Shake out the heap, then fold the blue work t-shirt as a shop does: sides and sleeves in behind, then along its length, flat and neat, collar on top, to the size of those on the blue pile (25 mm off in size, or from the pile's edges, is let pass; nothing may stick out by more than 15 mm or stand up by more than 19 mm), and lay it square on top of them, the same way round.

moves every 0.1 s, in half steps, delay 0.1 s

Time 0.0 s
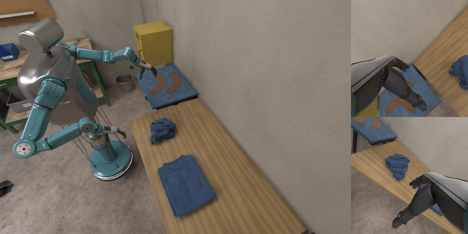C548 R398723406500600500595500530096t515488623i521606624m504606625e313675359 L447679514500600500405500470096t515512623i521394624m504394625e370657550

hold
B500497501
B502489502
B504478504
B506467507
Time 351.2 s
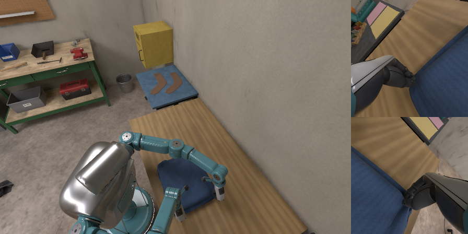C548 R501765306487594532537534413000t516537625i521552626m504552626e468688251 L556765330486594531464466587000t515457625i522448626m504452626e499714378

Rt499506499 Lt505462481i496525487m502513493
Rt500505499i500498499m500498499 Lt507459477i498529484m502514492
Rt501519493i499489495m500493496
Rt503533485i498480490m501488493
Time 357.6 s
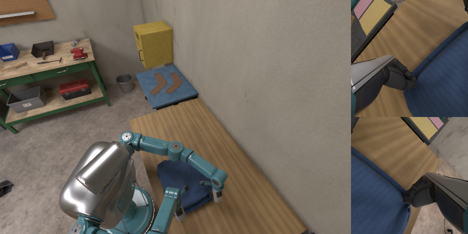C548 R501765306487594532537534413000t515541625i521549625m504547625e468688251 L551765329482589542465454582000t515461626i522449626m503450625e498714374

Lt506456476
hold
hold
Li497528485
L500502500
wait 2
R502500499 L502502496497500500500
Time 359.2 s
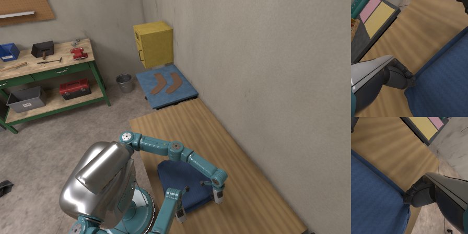C548 R503765304487594532537534414000t515541625i521549625m504547625e467689250 L553765327484592536464461585000t515459625i521448626m503451624e498714374

R504500495 L504500492496500498500
R504500495 L504500492496500498500
R505500494 L505500494496500498500
R505500494 L505500494496500498500
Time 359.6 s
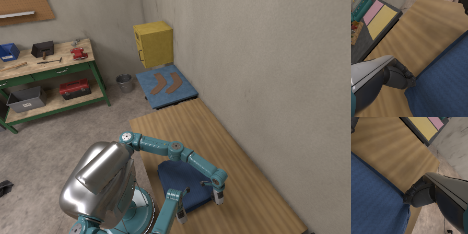C548 R504765303487594532537534413000t515541625i521549625m504547625e467689249 L554765325486593534463463586000t515459625i521448626m503451624e498714374

R504500495 L504500492495500496500
R504502495 L502500493495500496500
R504502495e498494501 L504500495494500499500
R504500495
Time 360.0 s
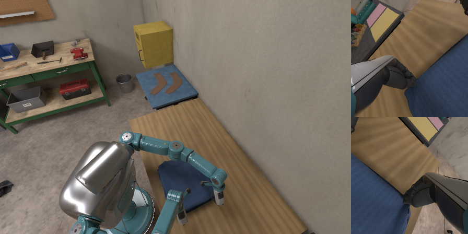C548 R504765302487594532537534414000t515541625i521549625m504547625e467689249 L554765324487594531463467587000t515459625i521448626m503451624e499714375

hold
hold
hold
R502502499497500500500t504534482i497478488m501490494 L503504498499500498500t505463480i497524487m502508495
R502504496494500499500t502512494i499496497m500505498 L502504496498500497500t502486493i499503498m501494500
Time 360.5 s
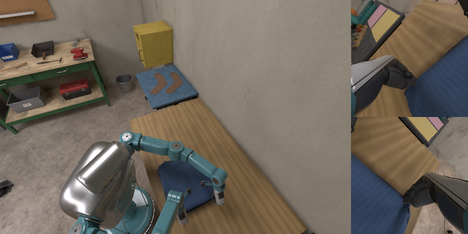C548 R504765302487594532537534413000t515541625i521549625m504547625e467688249 L554765323487595530463467587000t515459625i521448626m503451624e499715375

R502504496493500498500t500487500i501519501m500521501 L502506496496500498500t500515499i500484500m500481501
R502504496495500496500t500475501i500523501m501526502 L504506495496500498500t500524500i499479500m501477501
R502504496495500496500t501473500i499522499m501520500 L502504493496500498500t500529500i500478498m501479500
R502502496496500498500t500484500i499514499m500512499 L501502494496500498500t500523499i500487499m501488500
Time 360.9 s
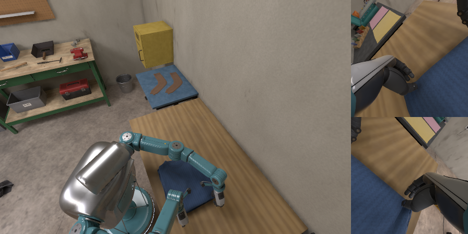C548 R505766301489595528537530412027t515526625i522567626m504569627e467688250 L555766322489596527462470588027t515474625i521431626m504431625e499716376

R502502496494500499500t500495499i500506499m500505499 L503500498494500499500t500508499i500495499m500496500
R502502496493500498500 L502500496493500498500t500499500
R502500496495500496500 L502502496
R501500494495500496500 L502502496496500498500
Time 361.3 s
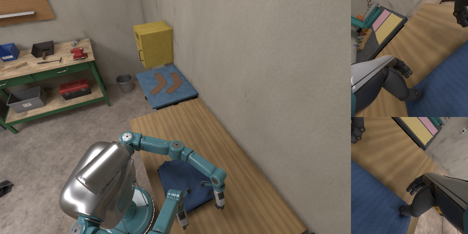C548 R506766300490597523538525411045t515517624i521576625m504577625e468687252 L555766321490597523462475589046t515485624i521423625m504424625e499717378

R502502493494500499500 L502502493493500498500e503498510
R502502496494500499500 L502500496493500498500
R502502496493500498500 L502500496495500496500t500499500
R501500494495498496500 L502500493495500496500
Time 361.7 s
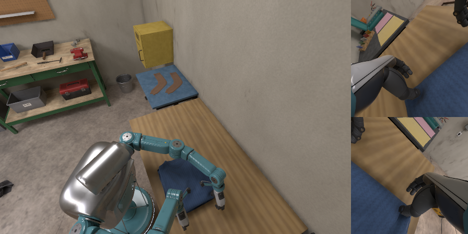C548 R506766299491598520538522410045t515517624i521576625m504577625e468687253 L556766320492598520462478590045t515484624i521423625m504424625e499716379

R502500493495500496500 L504502495494500499500
R504500495496500498500t500501501 L502502496494500499500
R503500498497500500500 Lt499498500
hold
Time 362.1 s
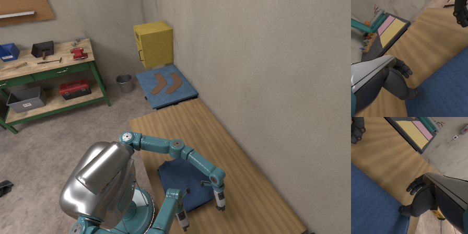C548 R506766297493598516539518409045t515517625i521576625m504577625e468687254 L556766319493598516461482591045t515483624i521423625m504424625e500717381

Lt500499501
hold
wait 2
R500472500t500501499 L502472499
R500442500 L502442499
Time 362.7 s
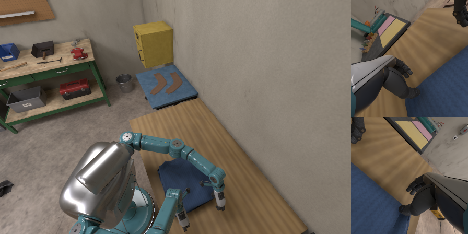C548 R506766297493598516539518409044t515517625i521576625m504577625e468687254 L556766319493598516461482591044t515482625i521423625m504424625e500717381

R498432501 L500430500
R498438501t500499500 L498436501
R498444504501500502500e484468499 L499444506503500500500t500501499
R496446508504498502500 L497446510504500502500
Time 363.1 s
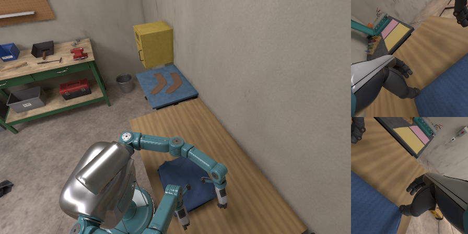C548 R506751298493598517538518409044t515518624i521576625m504577625e464679252 L556751319493598517461482590044t515482625i521423625m504424625e500709380

R492448516504498502500 L493448518504500502500
R487450523505498504500 L493450523504500502500
R483452531505498504500 L490452533507500502500
R480454536504500502500 L488452540507500502500
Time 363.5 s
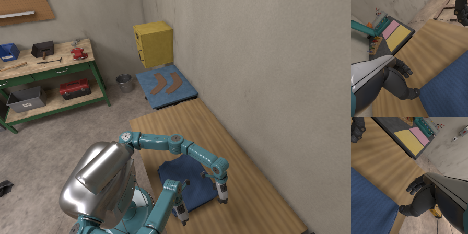C548 R504740302491598520540522411044t515517624i521576625m504577625e462674253 L555740324492598520462478590045t515483624i521423625m504424625e499704382

R477456543504500502500 L485456547505500504500
R475458550505498504500 L485458552504500502500
R471460555505498504500 L482460559504500502500
R468462560504498502500e492476539 L480462566505500504500e497480558
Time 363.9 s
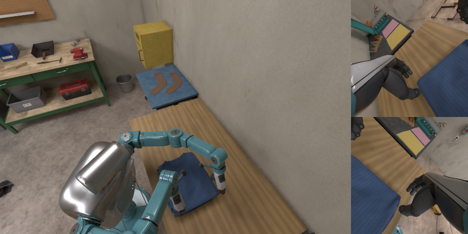C548 R498731312489597523540526412044t515517624i521576625m504577625e461670259 L551731335491597523462475589045t515483624i521423625m504424625e500700392

R464466565506498501500e491476545 L476466571505500504500
R461468570507500502500 L476470577505500504500
R459472575505500504500 L475472582505500504500
R461478573504498502500 L475476580505500504500
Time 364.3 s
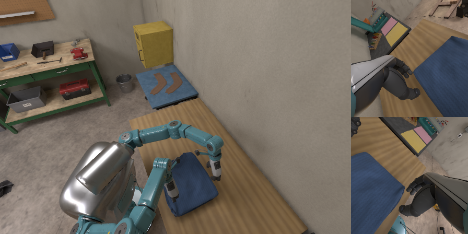C548 R491725325488596527540529413044t515517624i521576625m504577625e460667266 L547725349489596527463471588045t515483624i521423625m504424625e499698402

R474488548 L483486551
R491496517
R500500500501500502500
L502500499
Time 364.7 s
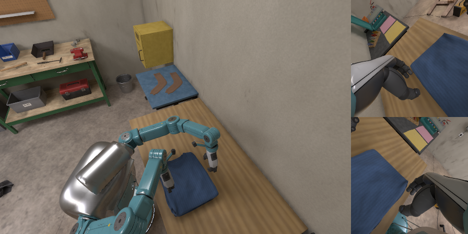C548 R487722333487595528540530414044t515517624i521576625m504577625e459665274 L544722358488595528463469588045t515483624i521423625m504424625e497698411

R500500500
hold
hold
R502500499
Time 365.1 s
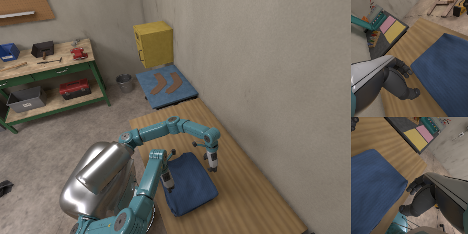C548 R487722333487595528540531414044t515517624i521576625m504577625e459665274 L544722358488595528463469588045t515483624i521423625m504424625e497698411

R502500499
hold
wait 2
R489520483493502498500 L516520505495496496500
R477542467488506494500 L534542512487494493500
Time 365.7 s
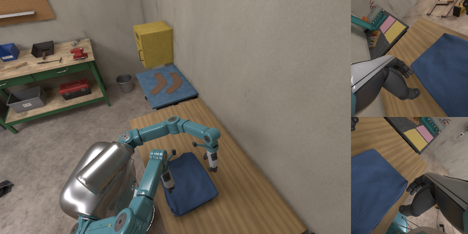C548 R486724332488596526540529413044t515517624i521576625m504577625e459665273 L545724358489596527462471588045t515483624i521423625m504424625e497699411

R474552462484506492500e509512485 L541554517484492492500
R476552463482506493500e514518492 L538554514484492492500
R478554469482506493500e514518505 L531554511484492492500
R482556473482506493500e517524509 L526556510483492491500
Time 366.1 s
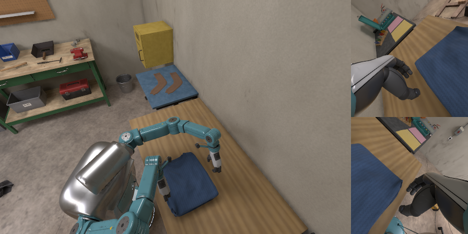C548 R482734325493598516538518409044t515517624i521576625m504577625e461667271 L553734360492598516456482588045t515483624i521423625m504424625e496705416

R485556481484506495500e524536515 L520556510483492491500
R489556483484506495500e528546516 L516558508484492492500
R493558490485506494500e529552521 L511558504487494493500e484534532
R496560495488504494500e530560522 L505560504488494494500
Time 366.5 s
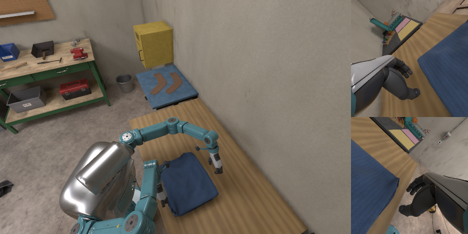C548 R479747320499600504534504406044t515517624i521576625m504577625e467677275 L557747361498600504450496587045t515483624i521423625m504424625e494715424

R497562500492502496500e531568514 L500560500492496496500e491518517
R500562500e530580502 L499562498e490530513
R503564500e524576499 L496564498
R503562500e512542509 L494564499
